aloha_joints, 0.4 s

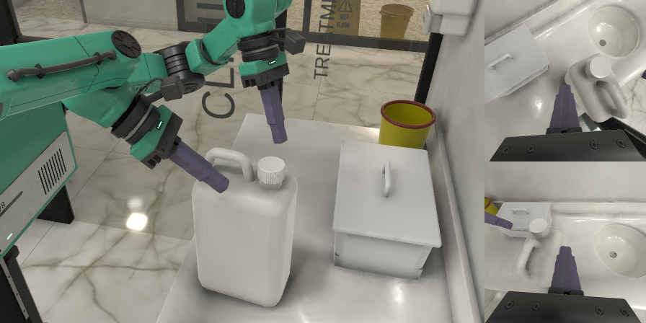R joints 146 21 -111 113 -89 64 94, 429 33 317, 72 12 -69, 4 -99 -14, 0. L joints 70 46 -30 89 -105 111 2, 495 189 311, 31 -26 -92, -48 -87 9, 0. Torso joints 824. Camera 585 -489 760, -18 78 -60, 97 22 0
[1.225, 0.807, -0.515, 1.548, -1.825, 1.929, 0.035, 0.00, 2.541, 0.375, -1.933, 1.974, -1.549, 1.112, 1.645, 0.00, 0.824]

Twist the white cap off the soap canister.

[1.760, 0.571, -1.081, 1.121, -1.659, 2.023, -0.034, 0.00, 2.581, 0.098, -1.857, 1.672, -1.393, 1.296, 1.595, 0.00, 0.824]
